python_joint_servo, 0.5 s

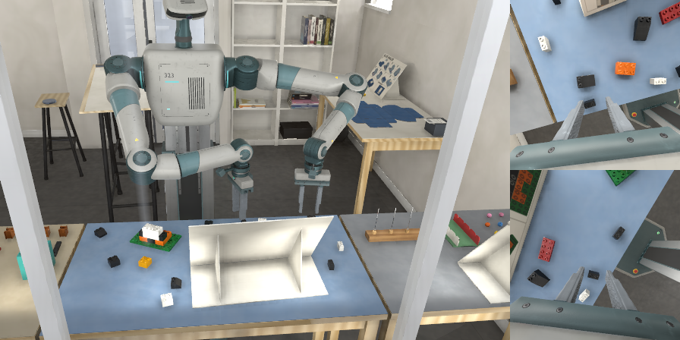R joints 59 -8 -92 98 -120 97 -3, 370 188 65, -1 -1 -100, -95 -30 1, 52. L joints 61 83 -96 125 65 -64 38, 370 462 61, 1 -1 -100, -18 -98 1, 52. Torso joints 810. Base. Camera 1714 18 934, -88 15 -45, 15 99 3
right.servo_j([1.021, -0.143, -1.607, 1.702, -2.099, 1.687, -0.055])
right.gripper.move(0.052)
left.servo_j([1.066, 1.445, -1.676, 2.177, 1.138, -1.115, 0.659])
left.gripper.move(0.052)
torso.move(0.810)
base.move(0.000, 0.000, 0.000)

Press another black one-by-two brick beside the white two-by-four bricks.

right.servo_j([0.982, -0.179, -1.613, 1.648, -2.145, 1.679, 0.061])
left.servo_j([1.033, 1.460, -1.678, 2.125, 1.143, -1.065, 0.769])
